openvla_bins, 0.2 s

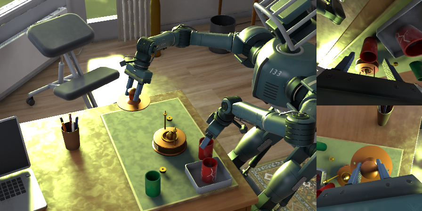R -105 -41 1785, -28 90 34, -67 -44 60, 41. L 195 129 1712, -31 62 72, -56 49 -67, 82. Base. Camera 1973, 0 -80 -59

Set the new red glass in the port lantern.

128 128 128 128 128 128 59 121 140 143 128 128 128 190 128 128 128
